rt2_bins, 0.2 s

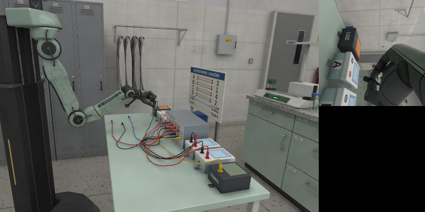R 566 440 145, 76 26 -59, -13 96 25, 0, tips 23 45 129, 24 69 131, 8 54 77, -13 51 68. Base. Camera 874 -1022 528, -18 95 -25, 98 20 3

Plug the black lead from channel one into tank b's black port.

0 151 132 128 114 92 140 255 128 128 128 128 128 128 128 128 128 128 128 128 128 128 128
